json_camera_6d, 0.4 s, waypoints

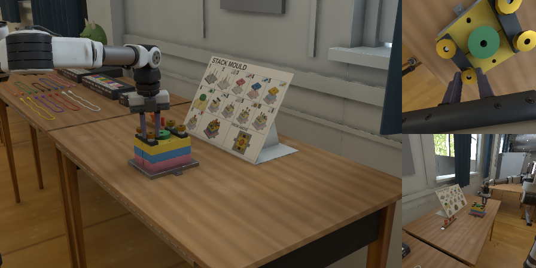R -146 -2 1335, 2 94 35, 98 -9 20, 27. Base. Camera 564, -2 -94 -33
{"arm": {"position": [-0.146, -0.002, 1.335], "rotation": [-0.217, -0.338, 0.916, 0.976, -0.094, 0.197], "gripper": 0.027}, "base": [0.000, 0.000, 0.000]}

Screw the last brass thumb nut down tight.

{"arm": {"position": [-0.146, -0.003, 1.335], "rotation": [-0.072, -0.351, 0.933, 0.997, -0.035, 0.064], "gripper": 0.000}, "base": [0.001, 0.000, 0.000]}
